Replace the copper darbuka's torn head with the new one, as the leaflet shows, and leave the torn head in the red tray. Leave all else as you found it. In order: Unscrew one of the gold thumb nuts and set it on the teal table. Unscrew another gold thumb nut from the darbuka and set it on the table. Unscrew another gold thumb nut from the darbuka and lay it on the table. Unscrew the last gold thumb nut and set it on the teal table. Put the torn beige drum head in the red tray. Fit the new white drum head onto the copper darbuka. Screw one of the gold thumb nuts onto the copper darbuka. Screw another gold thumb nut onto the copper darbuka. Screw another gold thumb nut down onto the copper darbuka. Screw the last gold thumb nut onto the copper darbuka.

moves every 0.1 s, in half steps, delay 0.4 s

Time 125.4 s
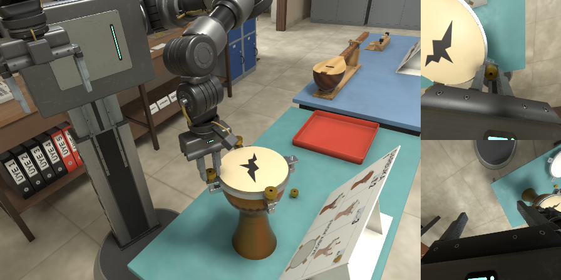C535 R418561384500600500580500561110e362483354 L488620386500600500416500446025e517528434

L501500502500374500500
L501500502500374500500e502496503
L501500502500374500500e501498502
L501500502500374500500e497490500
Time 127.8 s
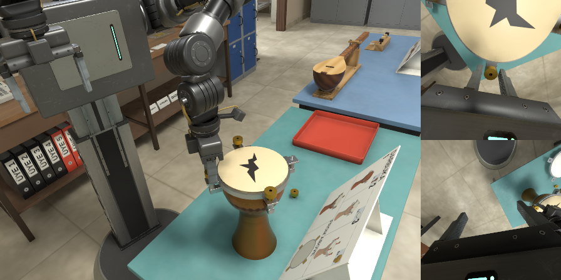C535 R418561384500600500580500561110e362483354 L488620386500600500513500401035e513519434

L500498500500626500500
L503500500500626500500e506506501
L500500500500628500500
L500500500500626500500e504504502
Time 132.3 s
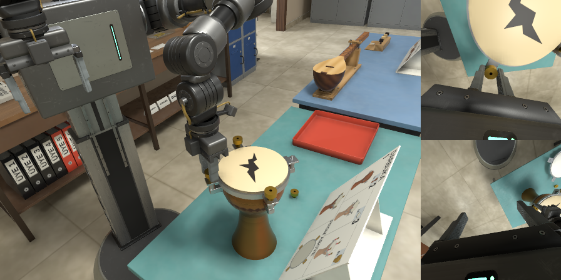C535 R417561384500600500580500561110e362483354 L488619385500600500561500421027e517528435

L501500502500448500508
hold
hold
L498500501500528500500e494486499
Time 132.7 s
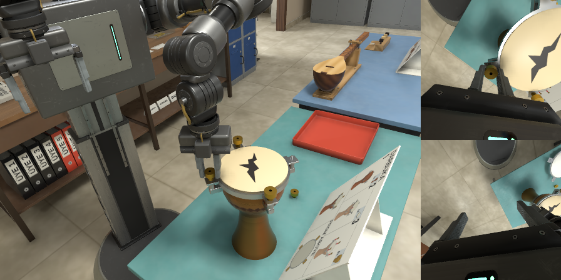C535 R417561384500600500580500561110e362483354 L488619385500600500600500497027e517528435

L500500500500574500500
L500500500500610500500
L500500500500624500500
L500500500500628500500e485470496
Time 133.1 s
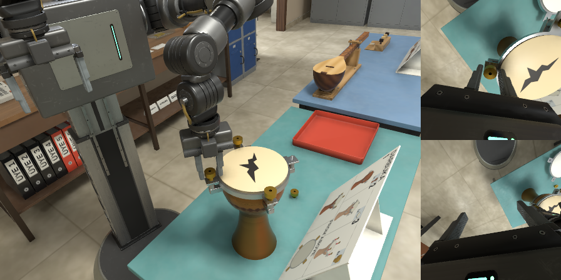C535 R418561384500600500580500561110e362483354 L489619386500600500598500521035e518528435

L500498500500626500500
L498498501500626500500
L498500501500626500500
L500500500500626500500e482472496
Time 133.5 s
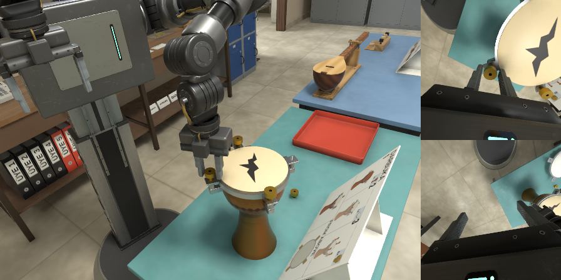C535 R418561384500600500580500561110e362483354 L489620386500600500595500467035e516525434

L500498500500626500500
L500498500499626498500e492488499
L500500500500626500500
L501500502500626500500e500500500
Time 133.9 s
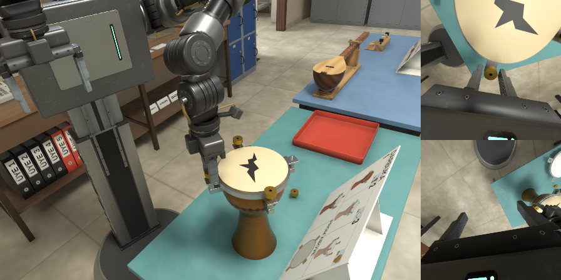C535 R418561384500600500580500561110e362483354 L489620386500600500534500406035e513519434

L500500500500626500500e500500500
L500500500500626500500e504504502
L500500500500626500500
L500500500500628500500e500498500
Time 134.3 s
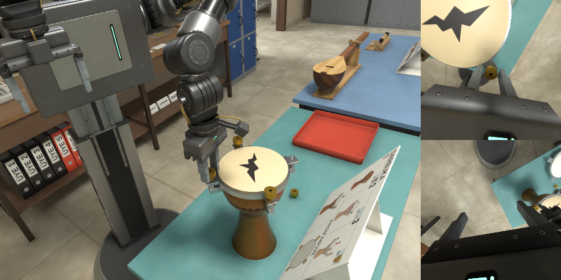C535 R417561384500600500580500561110e362483354 L488620386500600500440500420035e510516433

L500500500500626500500e506506501
L500500500500626500500
L500500500500626500500e501500502
L500500500500628500500
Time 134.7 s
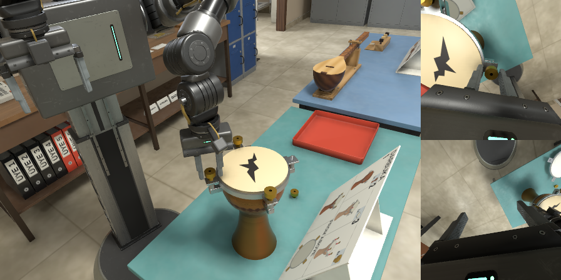C535 R418561384500600500580500561110e362483354 L489620386500600500400500495035e510515433

L501500502500626500500e505502504
L498498501500626500500
L500500500500626500500
L500500500500600500500
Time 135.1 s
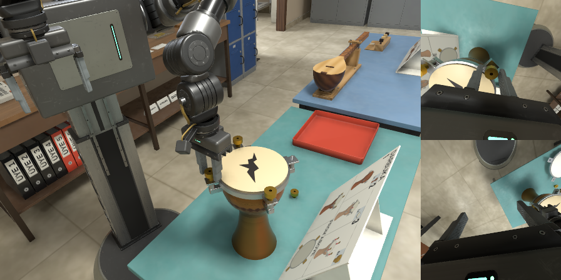C535 R418561384500600500580500561110e362483354 L488620386500600500433500575035e510515433

L500498500500554500500
hold
L500500500
hold
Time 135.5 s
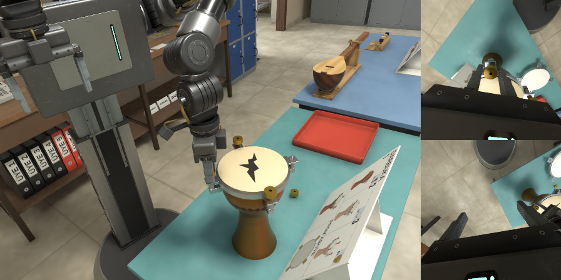C535 R418561384500600500580500561110e362483354 L489620386500600500515500599035e509514433

L500500500500498500486
hold
L500500500500500500500
hold
hold
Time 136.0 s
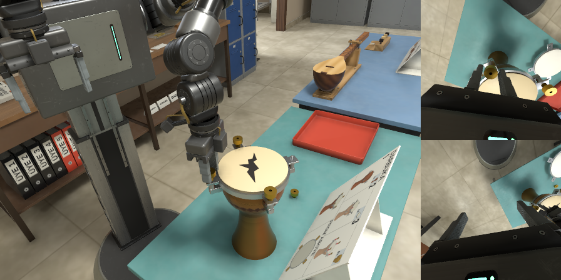C535 R418561384500600500580500561110e362483354 L489620386500600500538500592035e508513433

hold
L501500502500492500493
L501500502500452500504
L501500502500406500500
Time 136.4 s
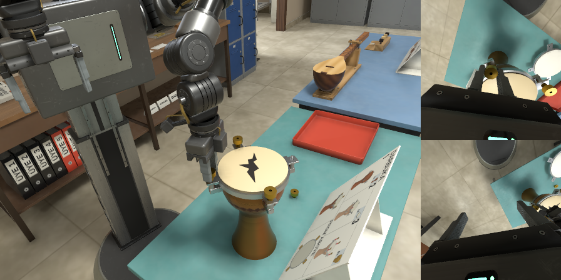C535 R418561384500600500580500561110e362483354 L489620386500600500538500593027e508513433

L500500500500380500500
L500500500500374500500
L500500500500374500500
L500500500500374500500
L500500500500372500500
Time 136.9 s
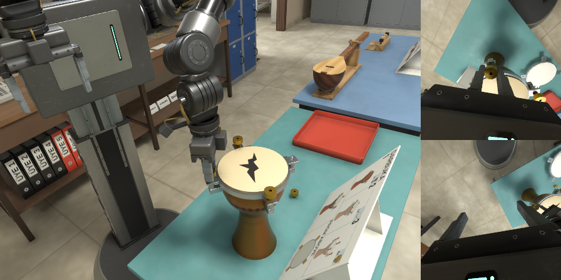C535 R417561384500600500580500561110e362483354 L489620386500600500507500600027e510515433

L500500500500372500500
L500500500500374500500e512522503
L500500500500374500500
L503500500500374500500
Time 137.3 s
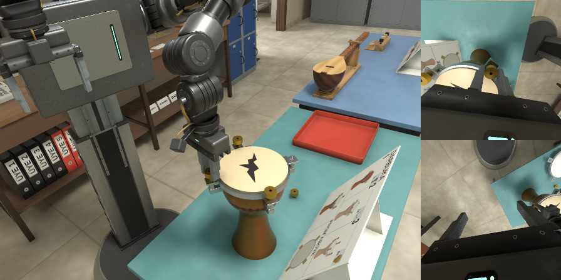C535 R418561384500600500580500561110e362483354 L488619386500600500436500577027e514521434

L503500500500372500500e507512502
L503500500500374500500e501500502
L501500502500376500500e501500502
L501500502500374500500e501500502
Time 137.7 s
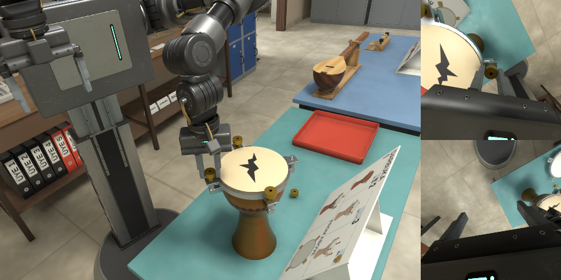C535 R418561384500600500580500561110e362483354 L488619386500600501400500499027e516526434

L502500503500374500500
L502500503500374500500e501498502
L502500503500374500500e500498500
L504500502500374500500e496492498
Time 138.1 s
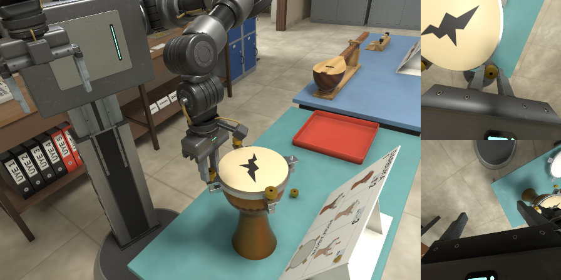C535 R417561384500600500580500561110e362483354 L488619385499600500447500415027e517528434

L503502500502374499500e499500498
L503502500502374499500e496494498
L502500503500374500500e501500502
L504500502500374500500e504506502
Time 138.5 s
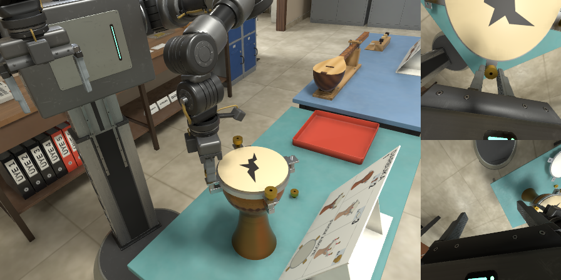C535 R417561384500600500580500561110e362483354 L488619386499600500532500405027e518528435

L504500502500380500510e500500500
L504500502500424500508
L502500503500468500500
hold
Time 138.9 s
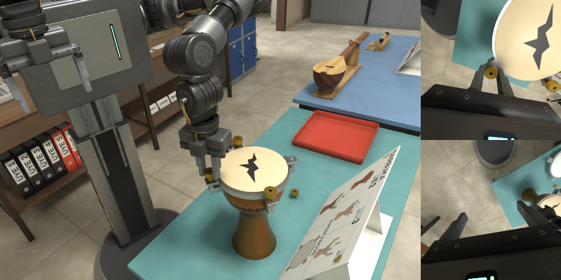C535 R417561384500600500580500561110e362483354 L488619385500600500593500464027e517527435

L498500501500508500500
L497500500500552500500e489482496
L497500500500596500500
L500498500500620500500
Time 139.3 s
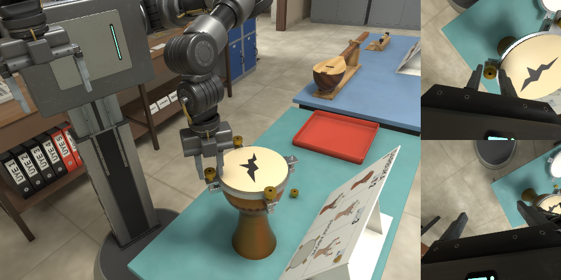C535 R418561384500600500580500561110e362483354 L489619386500600500598500520036e518528435

L500500500500624500500
L502500499499628498500e485472496
L500500500500626500500
L498498501500626500500
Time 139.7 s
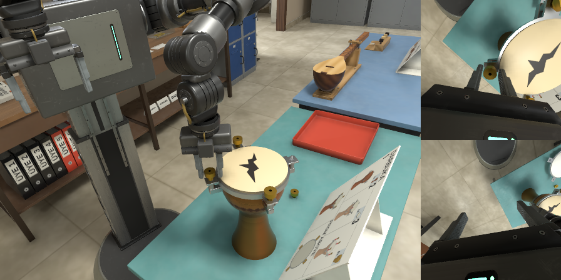C535 R418561384500600500580500561110e362483354 L489619386500600500599500488035e516525435

L498500501500626500500e482472496
L500500500499628498500
L501498502499626498500e489484498
L501498502500626500500
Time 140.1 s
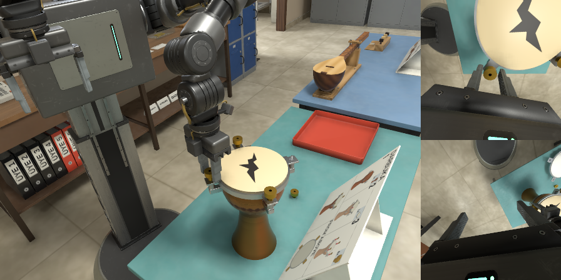C535 R418561384500600500580500561110e362483354 L489619386500600500554500416035e514520434

L500500500500624500500e500502500
L500500500500626500500
L500500500500628500500e502504499
L500498500500626500500
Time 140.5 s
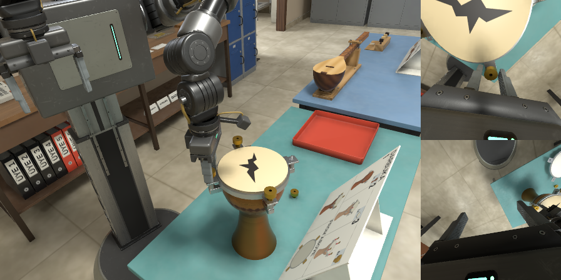C535 R418561384500600500580500561110e362483354 L489619386500600500479500402035e511515433

L500500500500626500500e503504500
L500500500500626500500e503504500
L500500500500626500500e503504500
L500500500500628500500e500500500
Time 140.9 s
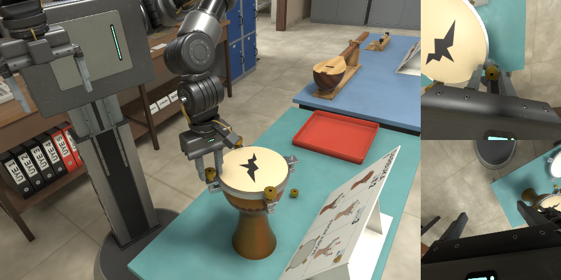C535 R418561384500600500580500561110e362483354 L489619386500600500407500464035e510515433

L500500500500626500500e500500500
L500500500500626500500e503504500
L500500500500628500500
L498500501500626500500
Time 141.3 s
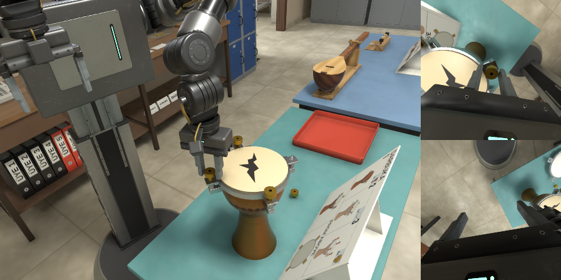C535 R418561384500600500580500561110e362483354 L489619386500600500413500549035e510515433

L500498500500618500500
L500498500500576500500
L500500500500532500500
hold
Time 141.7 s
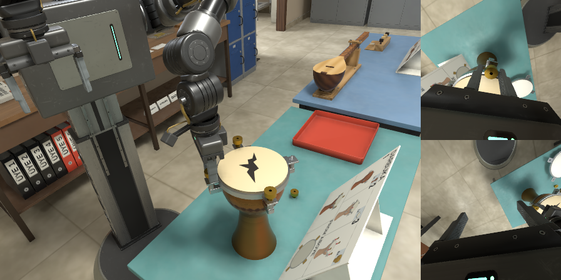C535 R418561384500600500580500561110e362483354 L489619386500600500472500596035e510515433

hold
L501500502500498500486
hold
hold
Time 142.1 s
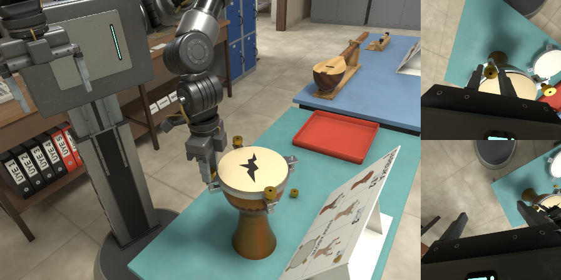C535 R417561384500600500580500561110e362483354 L488619386500600500537500593035e508512433

hold
L500500500500492500500
L500500500500452500495
L500500500500406500500
